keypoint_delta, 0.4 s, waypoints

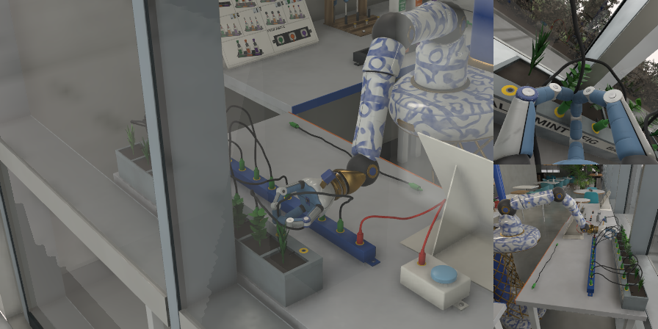R 16 891 1428, -81 12 -57, -58 -8 81, 1, tips 0 -13 132, 1 2 133, -9 6 132. Base. Camera 1013, -2 47 88, 100 5 0

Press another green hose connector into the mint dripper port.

R502502500497501504503499496t500510494i487491488m511493492 B500500500
